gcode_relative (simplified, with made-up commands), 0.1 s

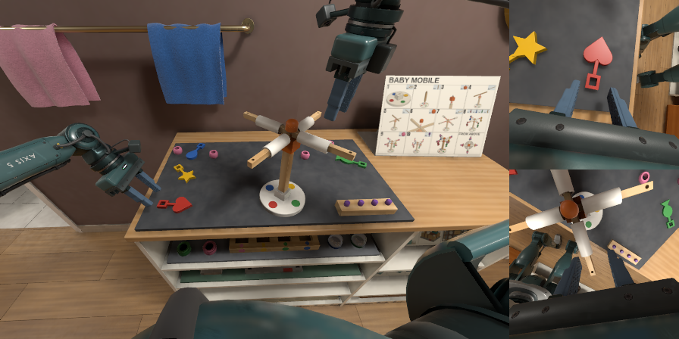R 403 -285 1160, 6 4 -100, 50 -87 -1, 42. L 548 145 900, -16 -46 -87, -94 34 0, 45. Base. Head -17 41. Camera 110 -25 1319, 72 -23 -66, -30 -95 0

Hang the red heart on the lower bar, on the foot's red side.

T2 G91 G1 X-1.5 Y-5.0 Z-8.6
